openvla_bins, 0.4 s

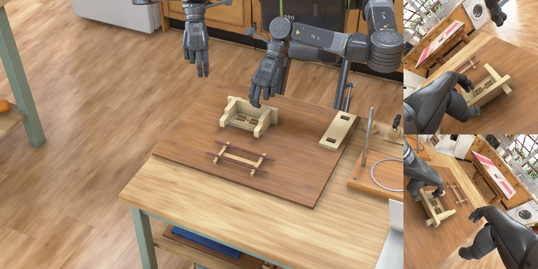R 4 -215 1862, 6 75 66, 2 66 -75, 72, tips 15 3 124, 24 90 125, 6 90 126, -10 40 66, -21 39 60. L 183 -112 1864, 3 75 66, 51 -58 63, 42, tips 14 -19 124, 24 -75 125, 6 -76 125, -10 -41 66, -22 -40 59. Base. Camera 1251, -6 -75 -66

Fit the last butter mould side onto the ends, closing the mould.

128 128 128 128 128 128 192 128 128 128 128 128 128 128 128 128 128 128 128 128 128 128 159 136 116 130 171 164 203 129 137 128 128 119 128 128 119 128 128 128 128 128 128 128 128 128 128
